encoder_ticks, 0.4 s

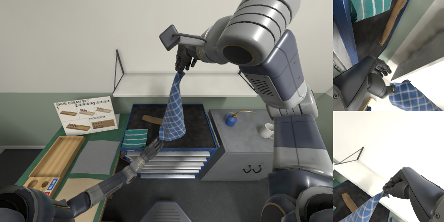R joints 25 99 -43 110 54 -102 58, 476 -44 1532, 41 18 -89, 88 16 44, 0, tips 13 45 125, 22 49 125, 4 51 127, -13 47 122, -28 49 109. L joints 76 30 -131 69 25 49 164, 452 56 1107, 37 -60 71, -71 31 63, 34, tips 15 -22 124, 21 -71 126, 4 -71 126, -13 -72 122, -27 -74 109. Torso joints 835. Base. Head 0 46. Camera 114 0 1698, 70 0 -72, 0 -100 0
2329,3170,1554,3295,2663,889,2712,0,13,45,125,22,49,125,4,51,127,-13,47,122,-28,49,109,2918,2389,554,2828,2331,2610,3919,34,15,-22,124,21,-71,126,4,-71,126,-13,-72,122,-27,-74,109,835,0,0,2048,2049,2568

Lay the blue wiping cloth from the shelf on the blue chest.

2329,3170,1555,3295,2663,889,2712,0,16,61,119,20,40,121,4,44,124,-13,47,122,-28,49,109,2936,2392,544,2880,2340,2569,3899,34,15,-22,124,21,-71,125,4,-71,126,-13,-72,122,-27,-74,109,835,0,0,2048,2050,2568
